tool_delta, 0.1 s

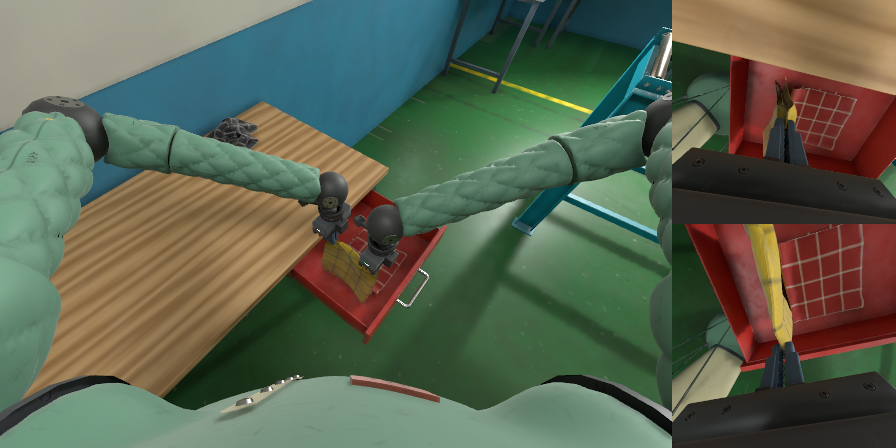R 108 719 354, -1 100 -1, 64 2 77, 4. L -8 721 452, 3 100 -4, 64 2 77, 3. Base. Head 0 54. Camera 1584, 0 82 57, 100 0 0

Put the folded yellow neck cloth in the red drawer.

R500519509502500500502 L499519509501500500497 B500500500 E500500
